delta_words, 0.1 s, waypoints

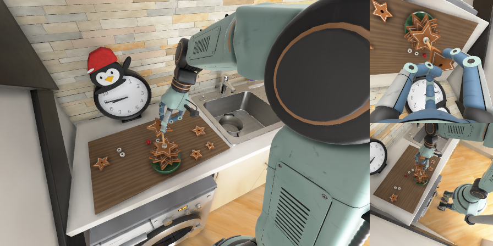R -64 383 413, -32 94 -7, -93 -33 -19, 39, tips 0 13 125, 31 15 148, -31 14 148. Base. Camera 1539, 0 68 74, 100 0 0

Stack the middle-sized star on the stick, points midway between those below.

R right 2 down 16 away 2 ccw 1 close 15t500500499i489498498m511498498 B500500500
